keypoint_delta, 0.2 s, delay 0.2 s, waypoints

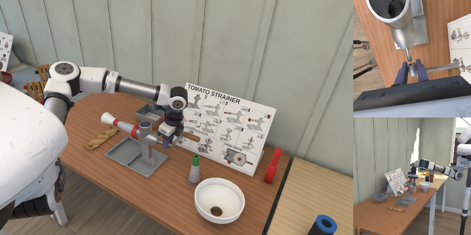R -13 659 769, -15 98 8, 52 1 85, 22. Base. Camera 814, 2 57 82, 100 -4 0

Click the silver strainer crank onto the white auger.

R497502501512500519489500481 B500500500
